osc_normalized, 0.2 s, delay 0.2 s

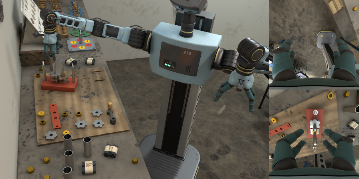R 232 -660 223, 0 0 -100, -93 -37 0, 53, tips 19 -34 131, 19 34 131, -19 34 131, -19 -35 131. L 377 293 364, 0 0 -100, 0 -100 0, 112, tips 19 66 131, 19 -66 131, -19 -66 131, -19 66 131. Base. Camera 1368 267 1051, -75 -29 -59, -40 91 6

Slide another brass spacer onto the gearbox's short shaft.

[0.169, 0.163, -0.128, -0.004, -0.005, 0.074, 0.50, 0.002, -0.010, 0.001, 0.000, 0.005, 0.001, 0.000, 0.005, 0.001, 0.000, -0.011, 0.001, 0.001, 0.003, -0.001, 0.000, 0.000, 0.000, -1.00, 0.000, 0.000, 0.000, 0.000, 0.000, 0.000, 0.000, 0.000, 0.000, 0.000, 0.000, 0.000, 0.000, 0.000, 0.000]
